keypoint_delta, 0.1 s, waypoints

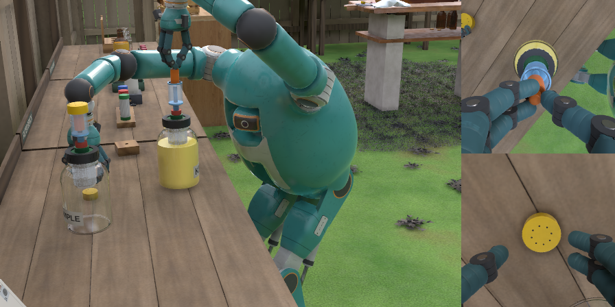R -398 596 1535, 0 100 0, 97 0 -25, 56, tips 0 -37 145, 12 36 147, -12 36 146. L -154 304 1623, -7 99 8, 70 -1 71, 1, tips 0 11 146, 12 -7 147, -12 -9 147. Base. Camera 657, -1 33 94, 100 2 0

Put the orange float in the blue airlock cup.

R499500501505500498497499500t500500500i500500500m500500500 L499530501497501497503501504t500497499i500501500m500503499 B500500500
